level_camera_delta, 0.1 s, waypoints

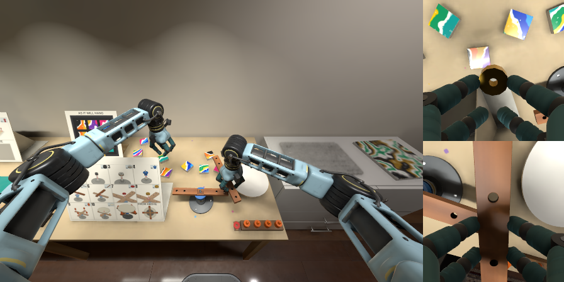R 77 548 315, 1 100 0, 94 -1 34, 23, tips 19 -20 130, 19 20 130, -19 20 130, -19 -19 130. L -222 490 455, -1 100 0, 94 1 -34, 25, tips 18 20 131, 19 -21 131, -19 -13 129, -19 12 129. Base. Head 0 43. Camera 697, 0 68 73, 100 0 0

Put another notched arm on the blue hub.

R414498467500528500484t500521491i500465480m500464479r500535481 L501499500500501499485t500494498i500511497m500501499r500500500 B500500500 E497500
